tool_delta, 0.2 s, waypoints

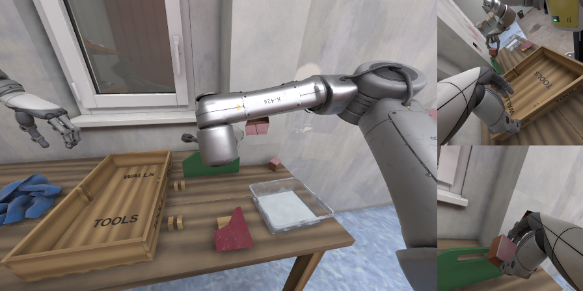R 24 248 468, -5 82 57, 47 -48 74, 44, tips 14 20 134, 25 79 135, 7 80 135, -11 47 60. L -482 191 391, 0 100 0, -99 0 -12, 56, tips 13 -15 134, 25 -87 136, 7 -87 135, -11 -43 71. Base. Camera 1236, 0 45 89, 100 0 0

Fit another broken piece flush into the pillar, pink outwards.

R494509496495506518486t502536489i498481495m499483494r500500500 L500500500500500500499t500501500m500501500r500500500 B500500500
